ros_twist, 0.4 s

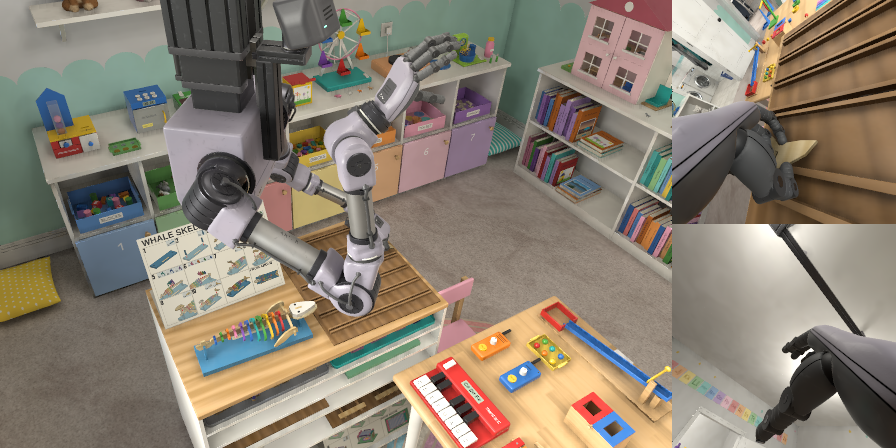R 461 -76 964, 87 49 4, -2 -3 100, 96, tips 15 -12 123, 26 105 124, 5 106 125, -16 106 122, -40 102 103. L 328 487 9, -7 16 -98, -96 26 11, 14, tips 16 -25 107, 23 -65 109, 5 -44 71, -11 -40 63, -27 -38 57. Base. Camera 431 -1056 1388, -13 76 -64, 98 18 2

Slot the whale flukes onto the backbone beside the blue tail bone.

right_twist: {linear: {x: 0.000, y: 0.000, z: 0.000}, angular: {x: 0.00, y: 0.00, z: 0.00}}
right_gripper: {position: 0.096}
right_thumb: {thumb_x: 0.000, thumb_y: 0.000, thumb_z: 0.000}
right_index: {index_x: 0.000, index_y: 0.000, index_z: 0.000}
right_middle: {middle_x: 0.000, middle_y: 0.000, middle_z: 0.000}
right_ring: {ring_x: 0.000, ring_y: 0.000, ring_z: 0.000}
right_little: {little_x: 0.000, little_y: 0.000, little_z: 0.000}
left_twist: {linear: {x: -0.001, y: 0.001, z: 0.007}, angular: {x: 0.00, y: 0.00, z: 0.00}}
left_gripper: {position: 0.000}
left_thumb: {thumb_x: 0.000, thumb_y: 0.000, thumb_z: 0.000}
left_index: {index_x: 0.002, index_y: 0.003, index_z: 0.000}
left_middle: {middle_x: 0.000, middle_y: 0.000, middle_z: -0.010}
left_ring: {ring_x: 0.000, ring_y: 0.000, ring_z: -0.007}
left_little: {little_x: 0.000, little_y: 0.000, little_z: -0.008}
cmd_vel: {linear: {x: 0.000, y: 0.000}, angular: {z: 0.000}}
